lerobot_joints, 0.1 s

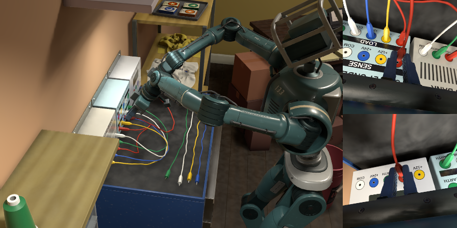R joints 106 32 -115 85 72 -55 62, 651 -181 90, 60 -2 -80, 0 100 -2, 13. L joints 109 15 -112 72 -99 60 -118, 660 72 134, 58 0 -82, 0 100 0, 13. Torso joints 442. Base. Camera 319 1377 1082, 11 -81 -57, -99 -15 3
{"right_j1.pos": 106.2, "right_j2.pos": 32.3, "right_j3.pos": -115.0, "right_j4.pos": 84.6, "right_j5.pos": 71.7, "right_j6.pos": -54.5, "right_j7.pos": 62.1, "right_grip.pos": 12, "left_j1.pos": 108.6, "left_j2.pos": 15.2, "left_j3.pos": -112.0, "left_j4.pos": 72.0, "left_j5.pos": -98.6, "left_j6.pos": 60.5, "left_j7.pos": -117.9, "left_grip.pos": 11, "t1.pos": 442.4, "forward.pos": 0.0, "left.pos": 0.0, "turn_left.pos": 0.0}

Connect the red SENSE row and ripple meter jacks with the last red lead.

{"right_j1.pos": 105.6, "right_j2.pos": 31.5, "right_j3.pos": -114.6, "right_j4.pos": 82.6, "right_j5.pos": 72.4, "right_j6.pos": -54.2, "right_j7.pos": 60.7, "right_grip.pos": 0, "left_j1.pos": 108.2, "left_j2.pos": 14.7, "left_j3.pos": -111.8, "left_j4.pos": 70.5, "left_j5.pos": -98.3, "left_j6.pos": 60.3, "left_j7.pos": -118.9, "left_grip.pos": 0, "t1.pos": 442.4, "forward.pos": 0.1, "left.pos": 0.0, "turn_left.pos": 0.0}
